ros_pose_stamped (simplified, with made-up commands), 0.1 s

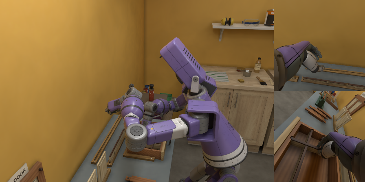R 362 -63 64, 3 -11 -99, 23 97 -11, 4, tips 13 50 121, 25 72 127, 6 67 127, -10 40 66. L 539 25 316, 21 -52 -83, -92 -38 0, 28, tips 15 -25 125, 24 -68 125, 6 -68 125, -10 -40 66. Base. Camera 122 1157 1005, 21 -88 -42, -97 -23 -1
right_pose: {position: {x: 0.3615, y: -0.0630, z: 0.0639}, orientation: {x: 0.116, y: 0.992, z: -0.055, w: 0.020}}
right_gripper: {position: 0.0040}
right_thumb: {thumb_x: 0.0128, thumb_y: 0.0504, thumb_z: 0.1206}
right_index: {index_x: 0.0248, index_y: 0.0716, index_z: 0.1266}
right_middle: {middle_x: 0.0062, middle_y: 0.0670, middle_z: 0.1269}
right_ring: {ring_x: -0.0095, ring_y: 0.0399, ring_z: 0.0657}
left_pose: {position: {x: 0.5387, y: 0.0246, z: 0.3157}, orientation: {x: 0.796, y: -0.532, z: 0.240, w: 0.164}}
left_gripper: {position: 0.0283}
left_thumb: {thumb_x: 0.0151, thumb_y: -0.0249, thumb_z: 0.1245}
left_index: {index_x: 0.0236, index_y: -0.0683, index_z: 0.1252}
left_middle: {middle_x: 0.0065, middle_y: -0.0680, middle_z: 0.1253}
left_ring: {ring_x: -0.0102, ring_y: -0.0405, ring_z: 0.0662}
base: {forward: 0.0000, left: 0.0000, turn_left: 0.000}

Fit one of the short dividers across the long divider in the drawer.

right_pose: {position: {x: 0.3644, y: -0.0603, z: 0.0599}, orientation: {x: 0.081, y: 0.996, z: -0.040, w: 0.016}}
right_gripper: {position: 0.0091}
right_thumb: {thumb_x: 0.0128, thumb_y: 0.0474, thumb_z: 0.1206}
right_index: {index_x: 0.0248, index_y: 0.0736, index_z: 0.1256}
right_middle: {middle_x: 0.0062, middle_y: 0.0703, middle_z: 0.1275}
right_ring: {ring_x: -0.0095, ring_y: 0.0399, ring_z: 0.0658}
left_pose: {position: {x: 0.5392, y: 0.0247, z: 0.3157}, orientation: {x: 0.796, y: -0.531, z: 0.240, w: 0.164}}
left_gripper: {position: 0.0282}
left_thumb: {thumb_x: 0.0151, thumb_y: -0.0248, thumb_z: 0.1245}
left_index: {index_x: 0.0238, index_y: -0.0686, index_z: 0.1247}
left_middle: {middle_x: 0.0065, middle_y: -0.0680, middle_z: 0.1254}
left_ring: {ring_x: -0.0102, ring_y: -0.0405, ring_z: 0.0655}
base: {forward: 0.0001, left: 0.0000, turn_left: 0.000}
